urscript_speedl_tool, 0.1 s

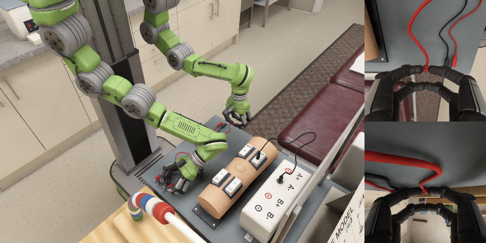R -124 809 478, -77 55 -33, 39 -1 -92, 9, tips 19 -14 130, 18 12 130, -18 6 131, -18 -6 131. L 180 768 750, 3 100 2, -71 0 70, 7, tips 18 12 130, 18 -11 130, -18 -7 130, -18 5 131. Base. Camera 1566, -5 70 71, 100 7 0

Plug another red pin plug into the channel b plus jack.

speedl(in_tool([0.000, 0.000, 0.000, 0.00, 0.00, 0.00]), a=5) # right
rq_move(255) # right
set_thumb([0.000, 0.011, -0.010]) # right
set_index([0.000, -0.022, -0.015]) # right
set_middle([0.000, -0.022, -0.020]) # right
set_ring([0.000, 0.020, -0.016]) # right
speedl(in_tool([0.000, 0.000, 0.000, 0.00, 0.00, 0.00]), a=5) # left
rq_move(255) # left
set_thumb([0.000, 0.000, 0.000]) # left
set_index([0.000, 0.000, 0.000]) # left
set_middle([0.000, 0.000, 0.000]) # left
set_ring([0.000, 0.000, 0.000]) # left
set_base([0.000, 0.000, 0.00])
